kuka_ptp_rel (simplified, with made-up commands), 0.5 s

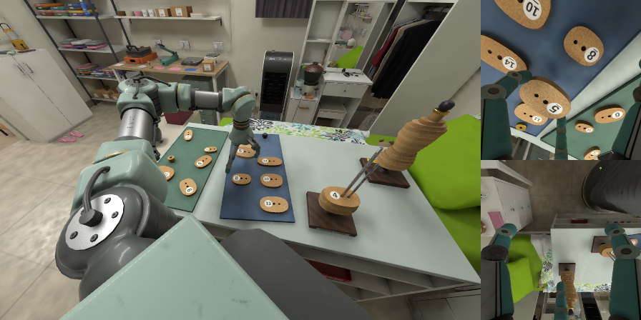R joints 143 44 -117 72 -119 148 55, 465 -367 431, 0 0 -100, 0 100 0, 142, tips 0 -82 147, 71 41 147, -71 41 147. L joints 100 67 -106 108 -119 97 -155, 447 388 78, 2 0 -100, -97 -26 -2, 137, tips 0 112 126, 52 -28 146, -51 -28 146. Torso joints 309. Base. Head 43 45. Camera 84 57 546, 51 48 -71, 68 -73 0

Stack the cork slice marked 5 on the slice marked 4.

R: PTP_REL {A1 0.04, A2 0.01, A3 0.02, A4 0.08, A5 0.00, A6 0.03, A7 0.06}
L: PTP_REL {A1 9.31, A2 -13.06, A3 5.64, A4 0.13, A5 5.20, A6 12.23, A7 7.16}
L: GRIP(121.3)
L: SET_index({index_x -18.6, index_y 3.0, index_z -2.0})
L: SET_middle({middle_x 18.6, middle_y 4.0, middle_z -1.7})
